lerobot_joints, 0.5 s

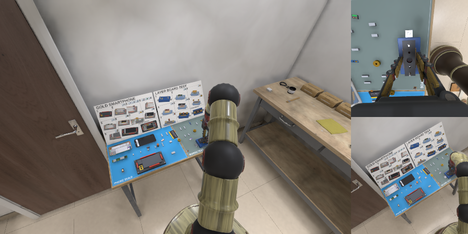R joints 51 45 21 77 -1 36 -123, 455 -526 52, 1 -3 -100, -96 29 -1, 44. Torso joints 346. Camera 40 129 992, 54 -47 -70, -65 -76 0
{"j1.pos": 50.8, "j2.pos": 45.3, "j3.pos": 20.7, "j4.pos": 76.8, "j5.pos": -1.0, "j6.pos": 35.5, "j7.pos": -123.3, "grip.pos": 33, "t1.pos": 346.2}

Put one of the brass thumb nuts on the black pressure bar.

{"j1.pos": 50.7, "j2.pos": 41.8, "j3.pos": 21.3, "j4.pos": 79.4, "j5.pos": 0.3, "j6.pos": 33.8, "j7.pos": -122.0, "grip.pos": 27, "t1.pos": 346.3}
